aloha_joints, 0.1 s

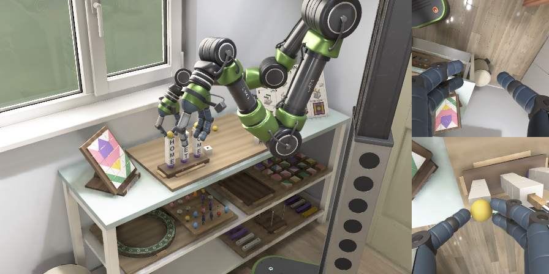R joints -14 22 69 23 -59 140, 627 -46 212, -2 -2 -100, -67 -74 3, 25, tips 0 -21 144, 12 20 146, -12 22 147. L joints 30 9 140 -25 -110 -159, 386 449 498, 6 4 -100, 39 92 6, 43, tips 0 30 146, 12 -30 146, -12 -29 146. Torso joints 824. Base. Camera 104 1421 1075, 21 -84 -49, -96 -26 3
[0.528, 0.161, 2.447, -0.428, -1.913, -2.777, 0.34, 0.000, 0.030, 0.146, 0.012, -0.030, 0.146, -0.012, -0.029, 0.146, -0.248, 0.377, 1.210, 0.409, -1.035, 2.445, 0.20, 0.000, -0.021, 0.144, 0.012, 0.020, 0.146, -0.012, 0.022, 0.147, 0.824, 0.000, 0.000, 0.000]

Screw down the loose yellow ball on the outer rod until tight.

[0.527, 0.161, 2.447, -0.429, -1.912, -2.777, 0.34, 0.000, 0.030, 0.146, 0.012, -0.029, 0.146, -0.012, -0.028, 0.146, -0.247, 0.377, 1.252, 0.409, -1.082, 2.446, 0.22, 0.000, -0.023, 0.144, 0.012, 0.022, 0.146, -0.012, 0.024, 0.147, 0.824, 0.000, 0.000, 0.000]
